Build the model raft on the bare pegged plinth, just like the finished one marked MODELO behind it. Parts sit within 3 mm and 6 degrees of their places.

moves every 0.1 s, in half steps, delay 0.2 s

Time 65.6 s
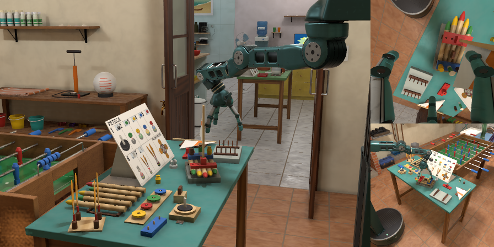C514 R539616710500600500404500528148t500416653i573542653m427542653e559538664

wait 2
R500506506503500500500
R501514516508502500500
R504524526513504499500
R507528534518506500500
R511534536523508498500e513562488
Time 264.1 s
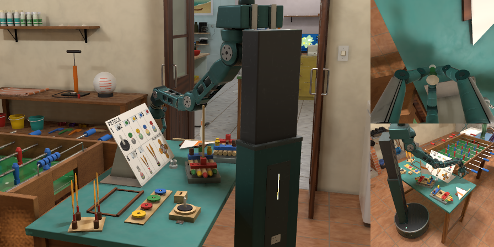C514 R461649800500600500549500413014t500485652i514508652m487507652e511591732

R589490512499516501500
R604488511499520501500
R611488510499524501500t500506497i493495496m508495496
R613486506499524501500t500507497i492495496m509495496
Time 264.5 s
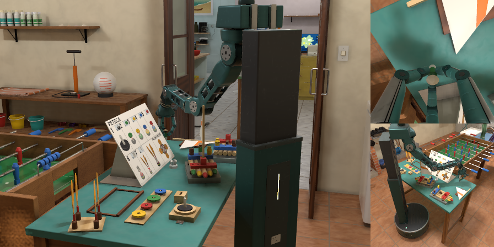C514 R476647802499600500540500409014t500485652i514508652m487507652e518597731

R615486499499524501500t500508496i491494495m510494494
R613486487500524500500
R610486476499524499500
R605484462499522499500m510494495
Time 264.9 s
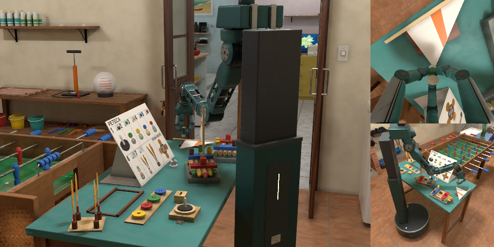C514 R500644803497600500524501403013t500486652i514508651m487507652e530603728

R598484447500520497500
R589484431499520496500
R581486422499518496500
R573486413499518496500
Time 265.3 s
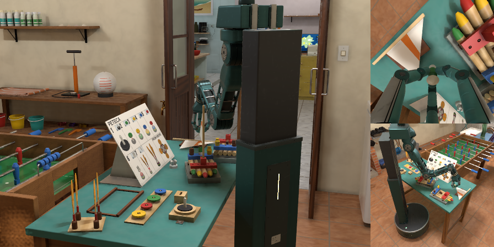C514 R522641795498600501508501400013t500486652i514508651m487507652e540610721

R566486406499516496500
R556488401499516496500
R550488401497516494500
R543490405497516497500
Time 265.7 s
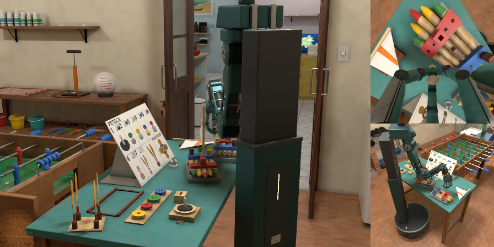C514 R537637777500600502496502400013t500486652i514508651m487507652e546616706

R538492414499514499500
R527506438499510499500
R515516463497506500500
R505514485
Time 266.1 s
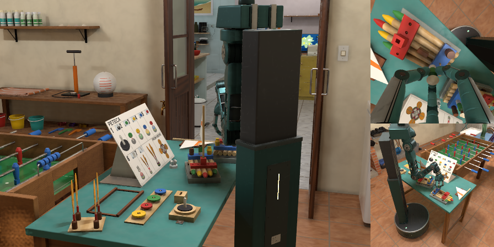C514 R547635758501600502485502401013t500486652i514508651m487507652e550620690

R500506497499500499500
R499502501499500499500
hold
hold
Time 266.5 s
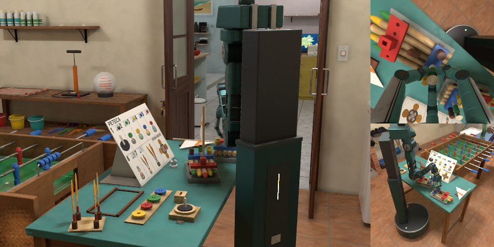C514 R548638755502600500483501401013t500486652i514508651m487507652e551620685

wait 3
R500502500
R500508500
R500510500499500501500
R500512500
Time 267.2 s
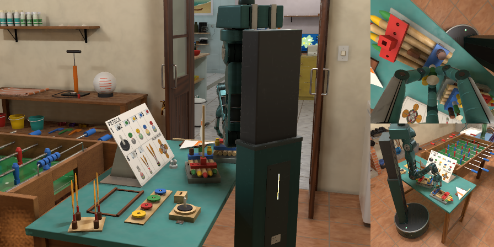C514 R548638755502600500483500401013t500486652i514508651m487507652e550620685

R500512500
R500512500
R500510500
R500510500
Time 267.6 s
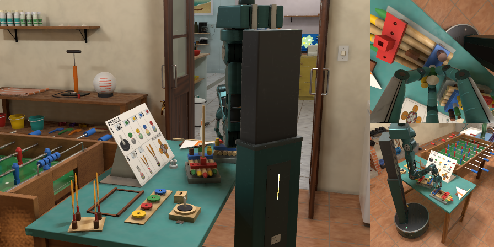C514 R548640755501600499483499401013t500486652i514508651m487507652e551620684

R500510500
hold
hold
hold
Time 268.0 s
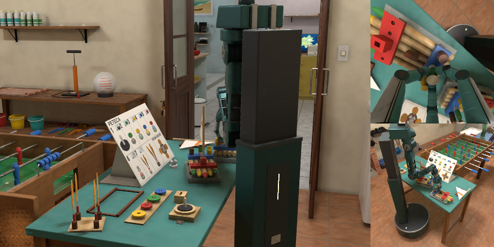C514 R548642755501600499483499401013t500486652i514508651m487507652e551620682

Rt500504499i495497498m505497498
Rt500499500i499500500m501500500
Ri501500500m499500500
Rt500498500i501501500m499501500
Rt500498500i502501500m498501500
Rt500497500i502501500m498501500
Rt500493500i506503500m494504500
hold
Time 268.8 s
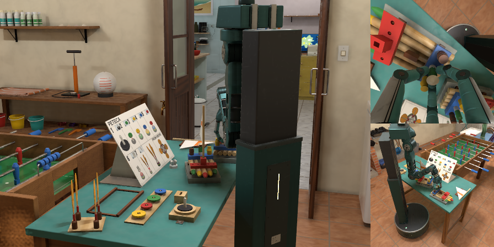C514 R548643755501600499483499401018t500483652i516509652m486508652e551620682

Rm495503500
Rt500498500
hold
hold
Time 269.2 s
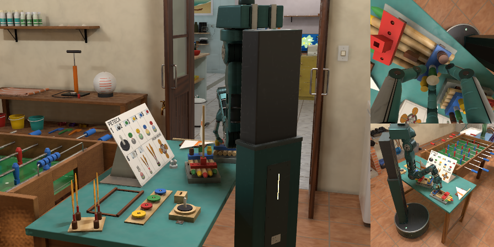C514 R548643755501600499483499401030t500477652i521512652m480511652e551620682

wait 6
R501490499
R501472499
R497452506501502501500
R488434516501504504500
R475442538498508510500
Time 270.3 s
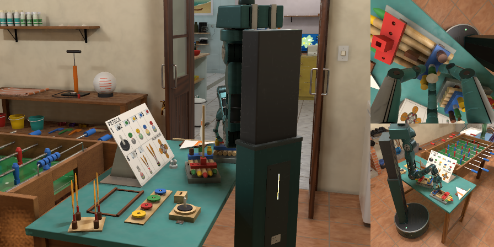C514 R548640754501600499483500401032t500476652i521512652m479512652e551620684

R458470567496514517500
R446496586497518521500
R441506593499520523500
R441506590499522523500
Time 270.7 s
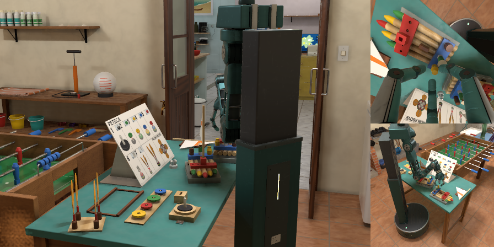C514 R543630762494600499477498403032t500476652i521512652m479512652e548618699

R441506590500522524500
R443506592500520524500
R443506592502520523500
R441506590503520524500
